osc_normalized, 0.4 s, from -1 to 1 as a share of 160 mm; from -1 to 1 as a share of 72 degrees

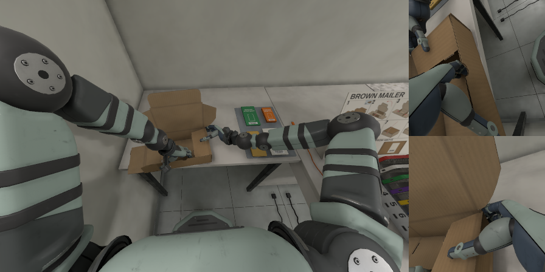R 509 -31 809, -1 93 -37, 98 -7 -20, 75, tips 20 -3 105, 18 84 105, 4 85 105, -10 86 102. L 383 95 782, -17 31 -94, -48 80 35, 81, tips 11 31 89, 18 -110 90, 6 -108 94, -10 -111 88. Base. Head -5 54. Camera 127 -7 1336, 58 -5 -81, -8 -100 0

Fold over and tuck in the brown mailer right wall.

[0.020, 0.003, -0.003, 0.000, 0.000, 0.000, -1.00, -0.025, -0.036, -0.011, 0.001, 0.025, -0.010, 0.000, 0.014, 0.000, 0.000, 0.018, 0.001, 0.101, -0.100, 0.294, -0.106, -0.067, 0.043, -1.00, 0.009, 0.002, -0.001, 0.000, 0.084, 0.059, -0.015, 0.078, 0.044, 0.000, 0.090, 0.060, 0.000, 0.000, 0.000, 0.000, 0.000]
